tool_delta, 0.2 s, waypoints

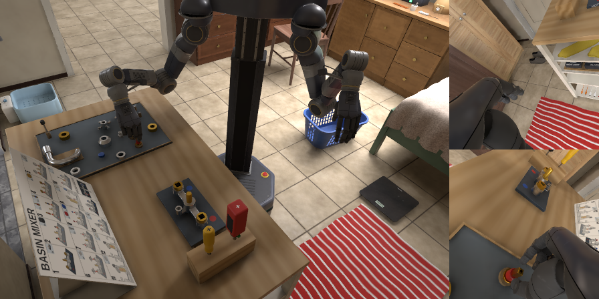R -311 789 878, 0 100 0, 54 0 -84, 13, tips 15 27 125, 15 66 126, 6 43 74, -10 40 66, -21 39 60. L 430 676 824, 0 100 0, 13 0 99, 96, tips 15 12 123, 21 -106 124, 4 -106 125, -13 -107 122, -28 -104 102. Base. Camera 1693, 3 70 72, 100 -4 0

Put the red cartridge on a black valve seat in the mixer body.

R500500507500500500499t500500500i500500500m500500500r500500500l500501500 L500500500
